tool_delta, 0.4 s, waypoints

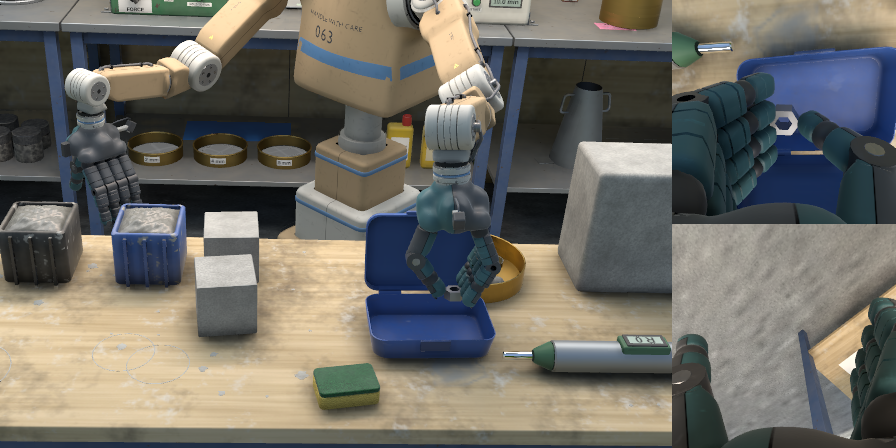R -512 962 1817, 0 100 0, 73 0 -68, 156, tips 0 -96 181, 43 93 184, 14 93 184, -14 93 184, -43 93 184. L 234 790 1230, 11 98 -18, -99 11 0, 22, tips 0 28 180, 43 -19 184, 14 -19 184, -14 -20 184, -43 -19 183. Camera 1699, 2 49 87, 100 -5 0

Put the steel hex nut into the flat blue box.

R500500500500500500500 L497502519500499500486t500488496i500506498m500506498r500506498l500506498
